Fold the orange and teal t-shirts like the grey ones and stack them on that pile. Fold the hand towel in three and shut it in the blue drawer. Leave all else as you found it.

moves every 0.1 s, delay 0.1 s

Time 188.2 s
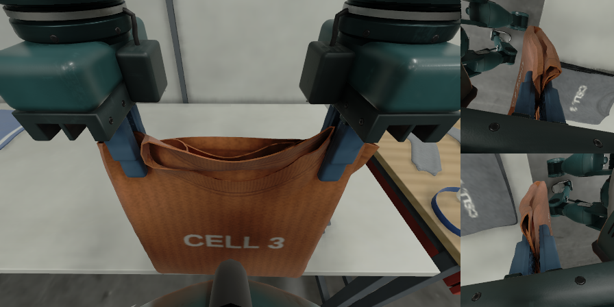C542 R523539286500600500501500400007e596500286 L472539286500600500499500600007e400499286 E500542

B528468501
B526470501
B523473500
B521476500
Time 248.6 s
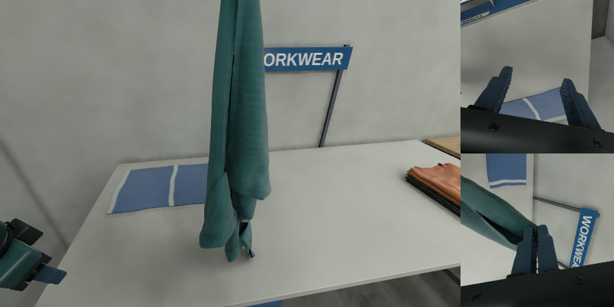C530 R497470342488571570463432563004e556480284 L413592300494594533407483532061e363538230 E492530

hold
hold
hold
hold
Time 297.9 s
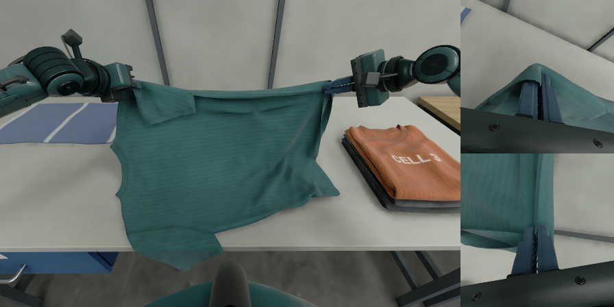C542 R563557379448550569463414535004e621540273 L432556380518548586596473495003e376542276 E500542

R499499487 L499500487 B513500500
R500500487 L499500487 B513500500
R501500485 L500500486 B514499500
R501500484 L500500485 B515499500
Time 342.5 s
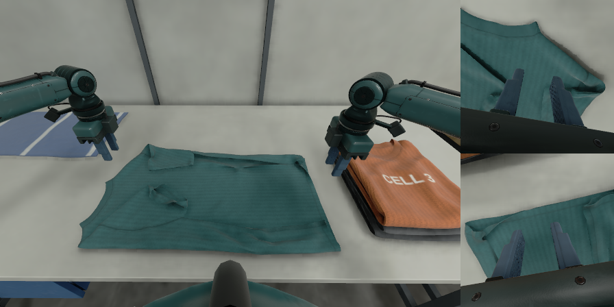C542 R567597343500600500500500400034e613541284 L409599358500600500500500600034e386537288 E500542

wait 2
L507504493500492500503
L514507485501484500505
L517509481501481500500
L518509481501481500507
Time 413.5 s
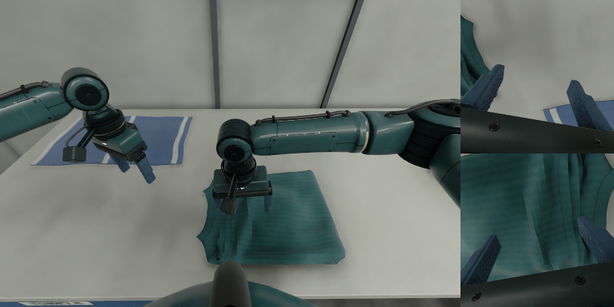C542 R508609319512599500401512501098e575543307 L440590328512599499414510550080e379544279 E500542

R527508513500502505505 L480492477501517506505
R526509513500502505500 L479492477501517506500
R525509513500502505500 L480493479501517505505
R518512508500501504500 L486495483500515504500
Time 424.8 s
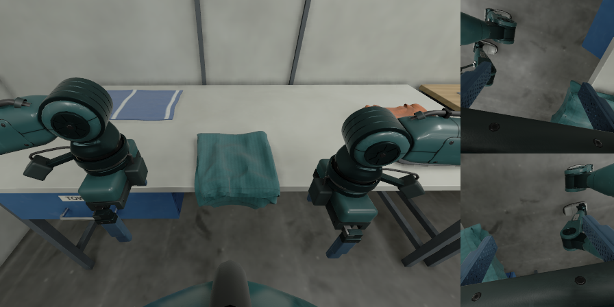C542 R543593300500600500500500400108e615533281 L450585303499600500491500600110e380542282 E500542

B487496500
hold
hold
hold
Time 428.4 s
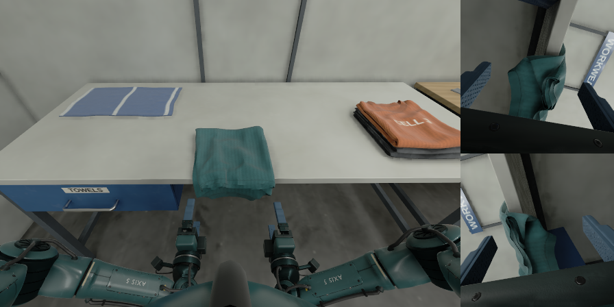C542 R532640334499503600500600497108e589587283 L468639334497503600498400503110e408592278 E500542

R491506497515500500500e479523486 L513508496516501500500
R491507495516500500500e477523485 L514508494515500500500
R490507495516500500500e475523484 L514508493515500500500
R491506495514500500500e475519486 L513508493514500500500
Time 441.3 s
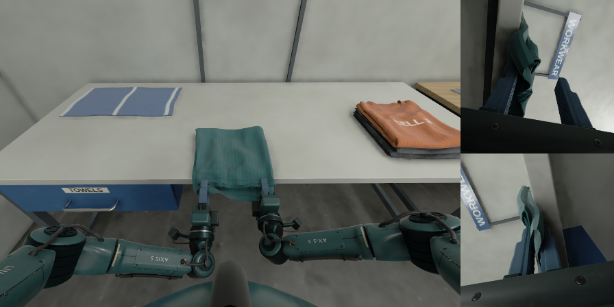C542 R524626357498500600500600500008e585584287 L475623350499476597500403476048e418592284 E500542

L501501514497500500500e503494507
R500500500 L500500513497500500496
L500500509494500500500
L500500505491500500493
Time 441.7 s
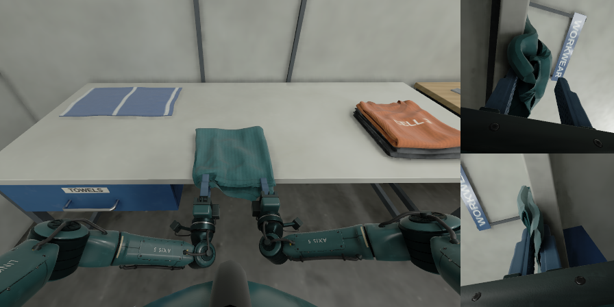C542 R524626357498500600500600500008e585584287 L476624355499480598500402480044e419590286 E500542

L500500504490500500500
L500500503490500500500
hold
L500500501498500501500
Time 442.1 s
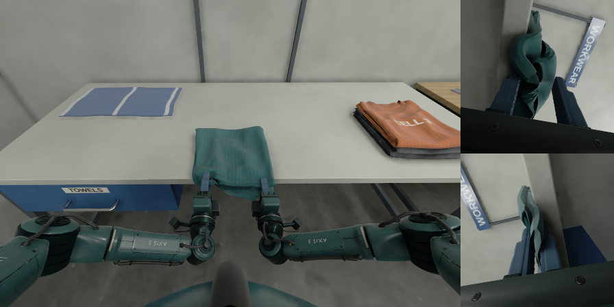C542 R524626357498500600500600500008e585584287 L476624356499494600500400494040e416588287 E500542

hold
L500500501500500500500
hold
L499500501500500500506
L499497499497500500500
L499495496495500500508
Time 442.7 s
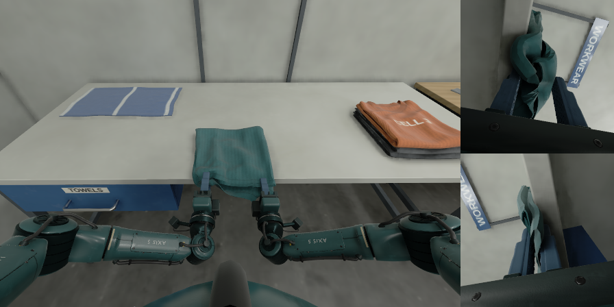C542 R524626357498500600500600500008e585584287 L476624356499495600500400495040e415587287 E500542

L500496492
L500497489499500500500
L500499487
L500499487500500500503
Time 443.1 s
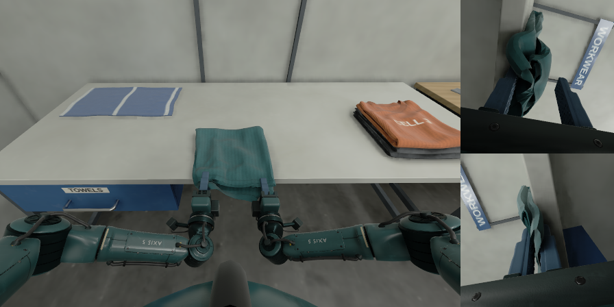C542 R524626357498500600500600500008e585584287 L476622353499500600500400500048e412586287 E500542

L500499487e498500499
L500499487
L500499487
L500499487500499500503
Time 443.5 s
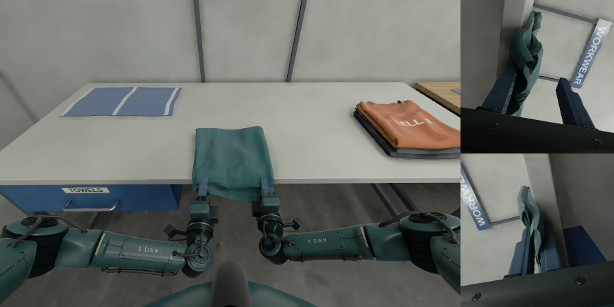C542 R524626357498500600500600500008e585584287 L476621348499500600500400500051e411587286 E500542

L500499487
L500499488500500500504
L500500489
L500501491500500500504
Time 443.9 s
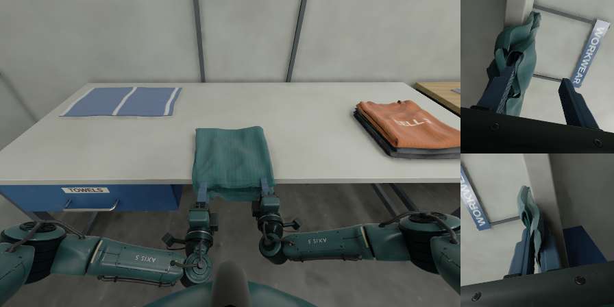C542 R524626357498500600500600500008e585584287 L476621342499500600500400500058e410588284 E500542

L500502492
L500502493
L500501495
hold
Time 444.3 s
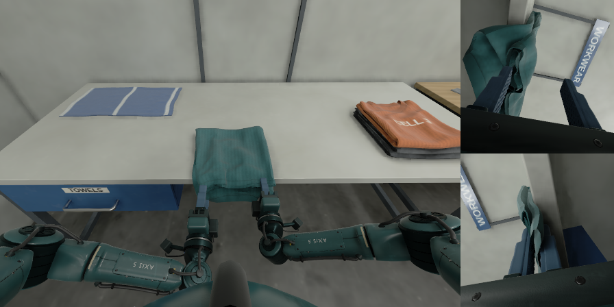C542 R524626357498500600500600500008e585584287 L476622338499500600500400500062e410589283 E500542

hold
hold
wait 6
L499510496508500499519
L498519492516500499538e517515493
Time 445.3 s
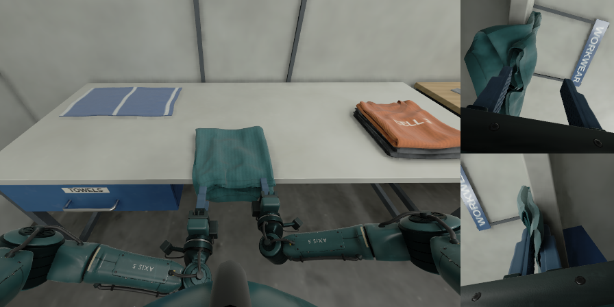C542 R524626357498500600500600500008e585584287 L476622338499499600500400499063e410589283 E500542

L498524489518500500500e523519491
L499523491518500500529e524519490
L499523498514501500500e524517491
L499521508510501500516
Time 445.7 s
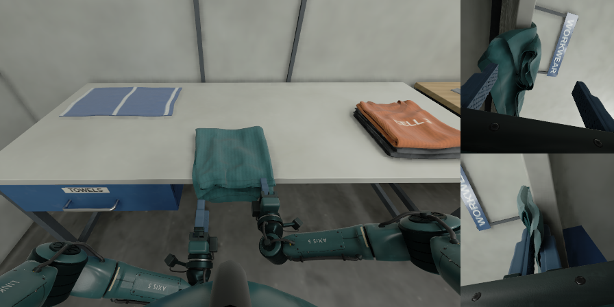C542 R524626357498500600500600500008e585584287 L475632334499472596500404472099e419597279 E500542

L498520513508500500500
L499519514507500500500
L499510519505500500500
L499501525504500500500
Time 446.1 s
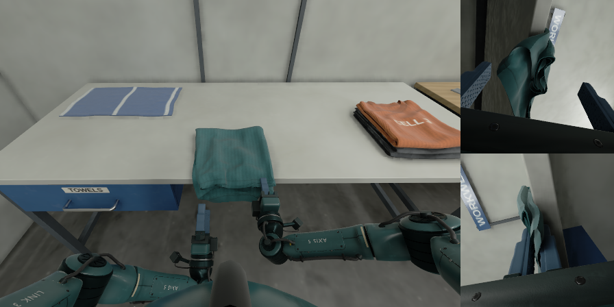C542 R524626357499500600500600500008e585584287 L474640339499461592500408461110e430602276 E500542

L499497529503499500500
L501496527503500501500
L501493520503500501500
L500489512503500500500
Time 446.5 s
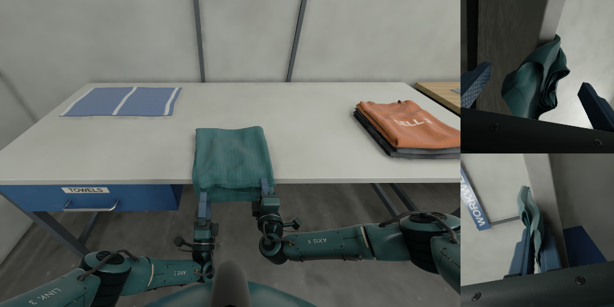C542 R524626357499500600500600500008e585584287 L474638351499455589501411455110e438602277 E500542

L499487509502500500500
L499487508503500500500
L500487505504500500500
L500486503504500500500
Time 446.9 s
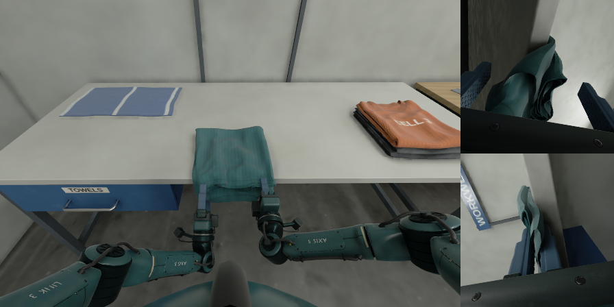C542 R524626357498500600500600500008e585584287 L474633355499451587500413451110e438600279 E500542

L499486502505500500500
L500487502505500500500
L501492501
hold
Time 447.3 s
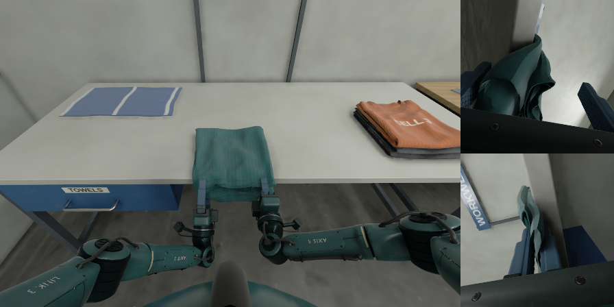C542 R524626357498500600500600500008e585584287 L474627356499446584501416446110e438599281 E500542

hold
hold
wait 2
L500499497493500500490
L499497495486499500474e467488509
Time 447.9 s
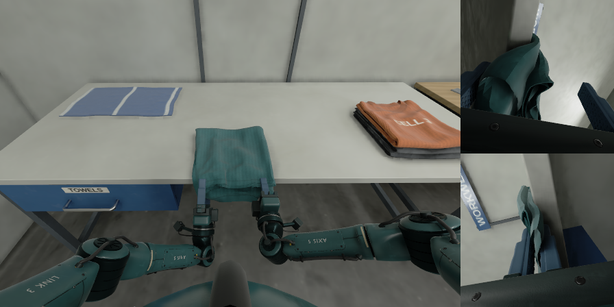C542 R524626357498500600500600500008e585584287 L474627356499447585501415447109e437598282 E500542

L498495495483499500500
L499496496483500500476
L500497498485500500500
L500498500488500500482
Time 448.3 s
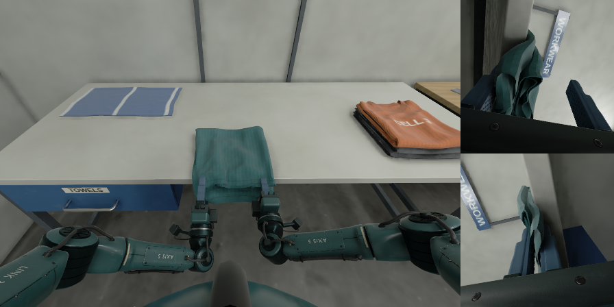C542 R524626357498500600500600500008e585584287 L474625354498469595500405469073e423593285 E500542

L500498501490500500500
L499498502490501500487
L499498503490500500500
L499498504490500500489
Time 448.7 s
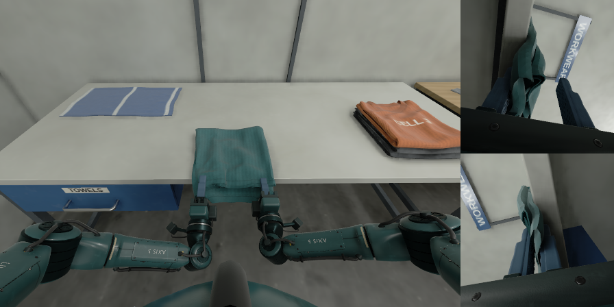C542 R524626357498500600500600500008e585584287 L474625354499485599500401485050e416590285 E500542

L501497505490500500500
L500497505490500501500e493489506
L500498503
L500500501498500500500
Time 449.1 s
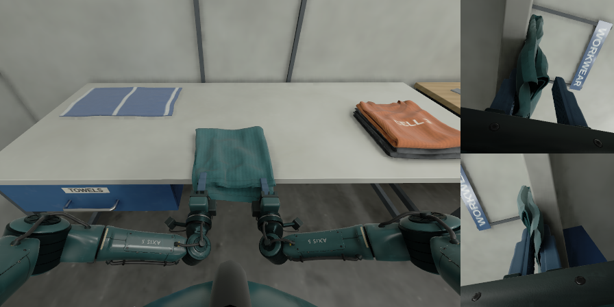C542 R524626357499500600500600500008e585584287 L474623356499499600500400499040e413586287 E500542

L500501500
hold
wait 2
L500502501500500500489
L500505502500500500478
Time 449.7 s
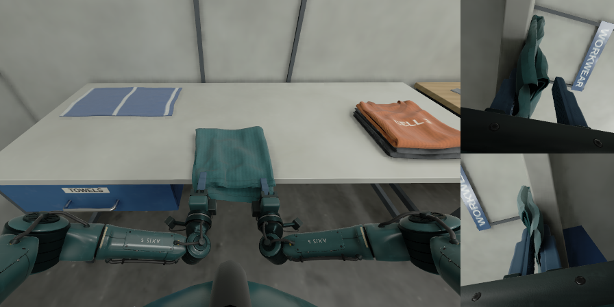C542 R524626357498500600500600500008e585584287 L474624356499500600500400500040e412586287 E500542

L501506502
L500505502
hold
hold
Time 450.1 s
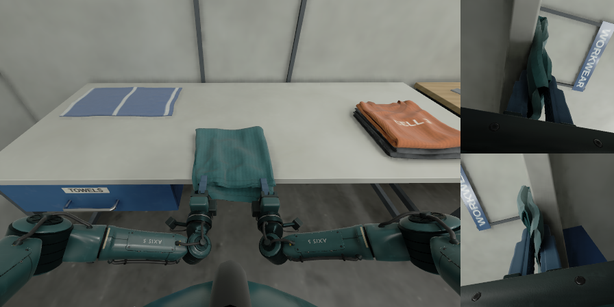C542 R524626357498500600500600500008e585584287 L474626357499500600500400500018e413587287 E500542

L501500500500500500493
hold
L500501500
hold
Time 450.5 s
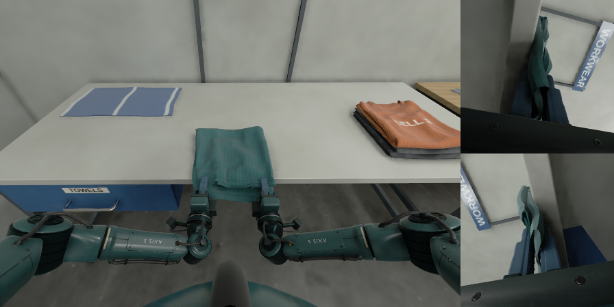C542 R524626357498500600500600500008e585584287 L474626357499500600500400500012e413587287 E500542

hold
L500500500500500500496
hold
hold
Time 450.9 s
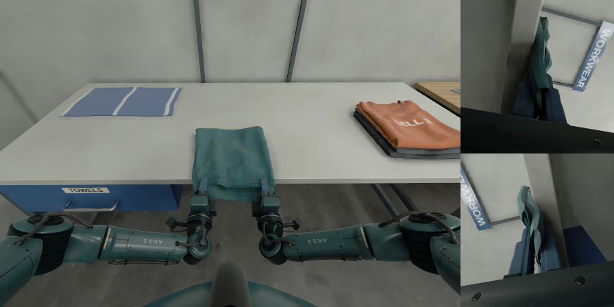C542 R524626357498500600500600500008e585584287 L474626357499500600500400500009e413587287 E500542

hold
L500501501
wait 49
R500494501494500499500 L500494501494500500500
R500487502488500499500 L499487503488500500500
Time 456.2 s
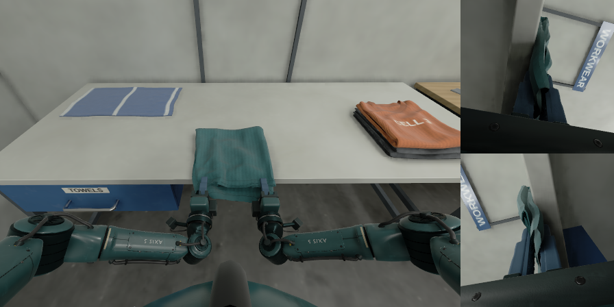C542 R524626357498500600500600500008e585584287 L474626357499500600500400500009e414587287 E500542

R500483503486500500500 L499483504486500500500
R500484503486500500500 L499485503486500500500
R500484503486500500500 L499485503486500501500
R500483503486500500500e509479508 L499484503486500501500e492481509
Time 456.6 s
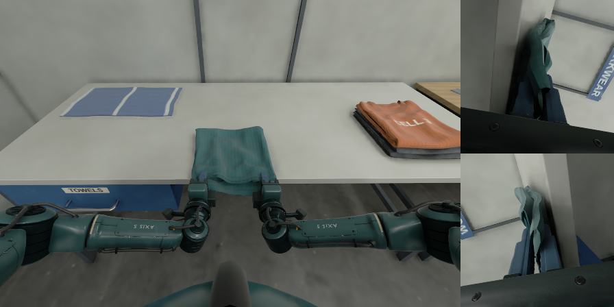C542 R524620358499519598500598481008e591578289 L474620358499519598499402519009e408581289 E500542

R499481505485500500500e508476510 L499481505486500500500e493478510
R500479507485500500500e507475509 L499479508485499500500
R500478507485500500500 L499478509484499500500
R500477508484499499500 L500478508484500500500
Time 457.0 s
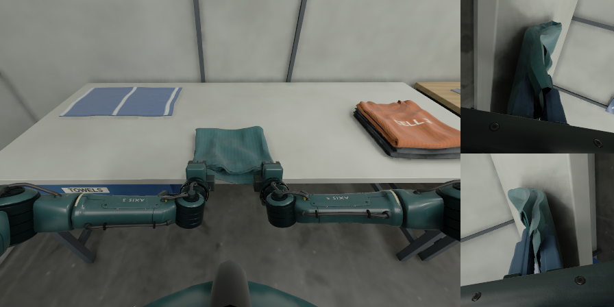C542 R525612361499540592500592460008e594568292 L474612360499539592499408539009e405572293 E500542

R500477508484499499500 L499478508484500501500
R500477507484500500500 L499478508484500501500
R500478507484500500500 L499478507484500500500
R500476508484500500500 L499476507483499500500
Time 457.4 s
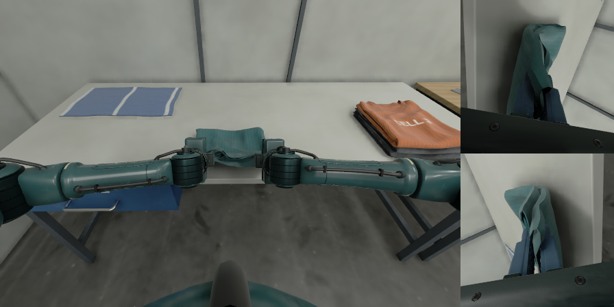C542 R524602364499560580501580440008e595557296 L474602363499560580500420560009e404562297 E500542

R500472508483500500500 L499472509483499500500
R500468509482500499500 L500469510482500500500
R499466510482500499500 L499467510482500500500
R499466510482500500500 L499466510482499501500
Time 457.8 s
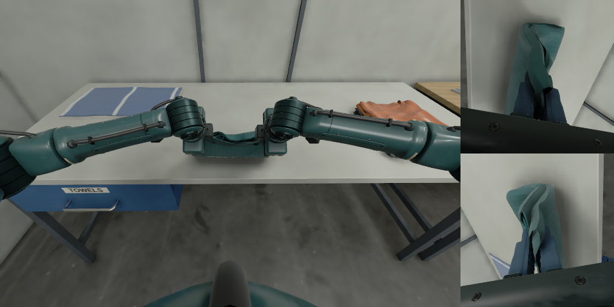C542 R524590368499578563501563422008e592547300 L474590367499578563499437578009e407552301 E500542

R500465510482500500500 L499466510482499501500e522470512
R500467509483500500500 L500467508483500500500
R499479505489500500500e484483506 L500479504489500500500
hold
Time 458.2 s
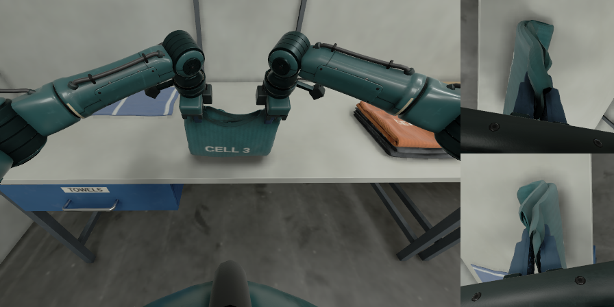C542 R524573372499592538501538408008e582535305 L474573372500592539499461592009e417539306 E500542

L500500500
hold
hold
hold
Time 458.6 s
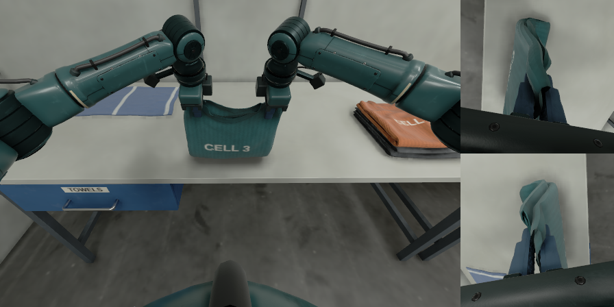C542 R524573372499593537501537407008e582534305 L474573372500593538499462593009e418538306 E500542

hold
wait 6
R500479501495500500500 L499480501495500500500
R500459502490500500500 L499459501490500500500
R499449501489500500500 L500449500488499500500
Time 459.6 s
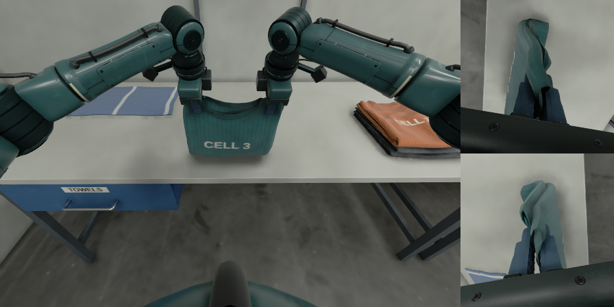C542 R524567373499594533501533406008e581533305 L474567372500594533499467594009e419537307 E500542

R500451500489500499500 L500451499488499500500
R500453496491500499500 L500453495491500500500
R500455490494500499500 L500455489494500501500
R500456486495500500500e488473495 L500456486496499501500e512468494
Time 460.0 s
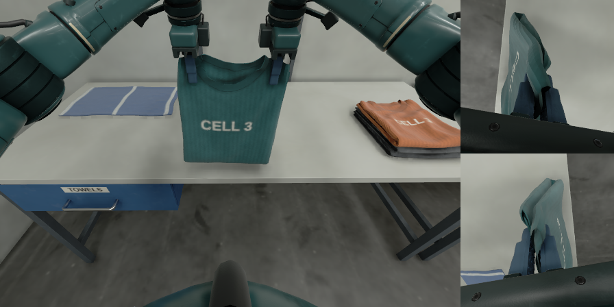C542 R524547372500598519501519402008e569521307 L474547371500598519499481598009e430523308 E500542

R501460487496500500500 L500459487496499501500e511467491
R500475493 L499475492e507479494
R500492498 L500492497499500500500
hold
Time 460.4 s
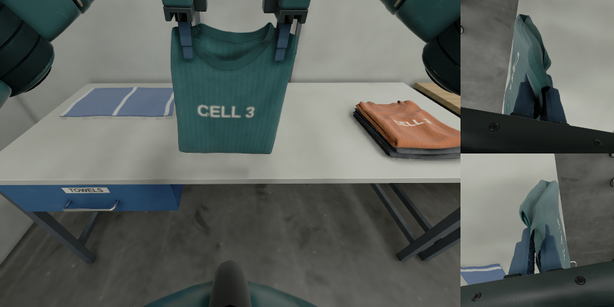C542 R524534368500599515501515401008e564512305 L474533367499599514498486599009e435512305 E500542

R501500500499500500500 L500501501
L500500500
hold
hold
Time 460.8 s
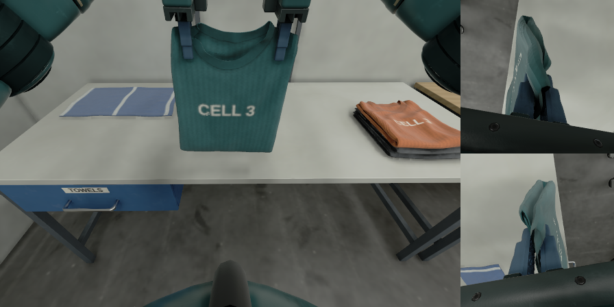C542 R524534367500599514501514401008e564512305 L474534367500599514498486599009e435512305 E500542

hold
R500500500
hold
hold
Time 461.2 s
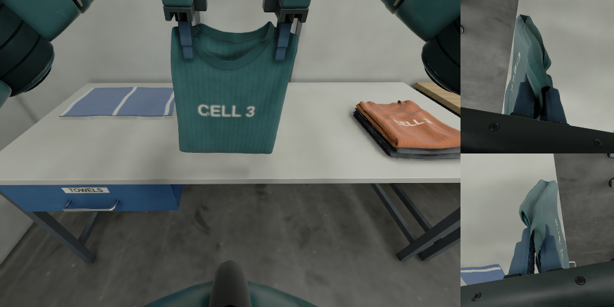C542 R524534367500599514501514401008e564512305 L474534367500599514498486599009e435512305 E500542

hold
hold
B500499500
B500496500
R500500500 B501494500
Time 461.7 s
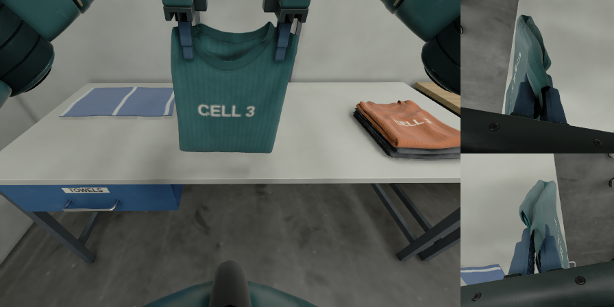C542 R524534367500599514501514401008e564512305 L474534367500599514498486599009e435512305 E500542

B501492500
B500491500
B500489500
B500487500
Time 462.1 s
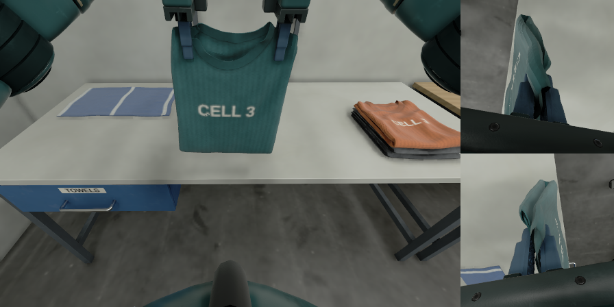C542 R524534367500599514501514401008e564512305 L474534367500599514498486599009e435512305 E500542

B501484500
B501482500
B501481500
B500480500
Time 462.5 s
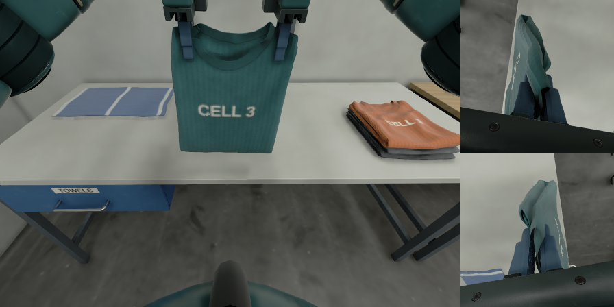C542 R524534367500599514501514401008e564512305 L474534367500599514498486599009e435512305 E500542

B500478501
B501476501
B501474500
B501473500
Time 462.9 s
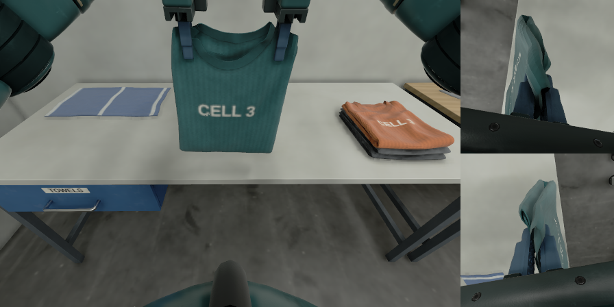C542 R524534367500599514501514401008e564512305 L474534367500599514498486599009e435512305 E500542

B501471500
B501470500
B501469500
B501467500
